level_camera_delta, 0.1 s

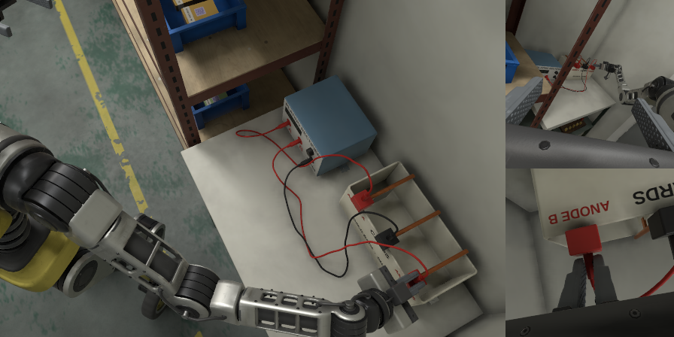R 321 861 105, 79 47 40, -45 -1 89, 11. L -465 631 598, 92 7 -38, -34 -32 -89, 110. Base. Camera 1027, -1 92 38, 100 1 0

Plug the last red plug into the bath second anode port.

R500498500500500500515 L500500500 B500500500
